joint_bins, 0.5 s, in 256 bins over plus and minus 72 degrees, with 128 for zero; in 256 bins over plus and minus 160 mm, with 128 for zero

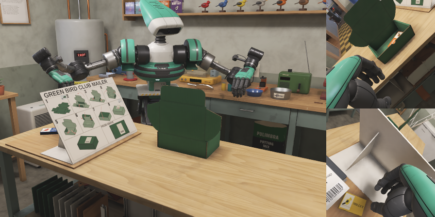R joints 42 68 -3 71 97 -103 -69, 451 -511 193, 0 0 -100, 46 89 0, 24, tips 15 27 126, 22 66 128, 4 67 127, -13 66 124, -28 75 111. L joints 45 52 -10 95 84 -89 -33, 523 313 199, 4 -5 -100, -61 79 -7, 36, tips 15 -21 124, 21 -72 125, 4 -73 126, -12 -73 121, -28 -75 110. Torso joints 249. Base. Camera 1829 -293 522, -95 17 -28, 17 99 0

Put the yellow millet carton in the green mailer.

116 125 130 128 128 134 118 172 127 123 127 127 133 127 128 134 127 128 132 127 128 132 127 128 128 128 128 128 128 128 96 128 128 128 128 128 128 128 128 128 128 128 128 128 128 128 128 128 128 128
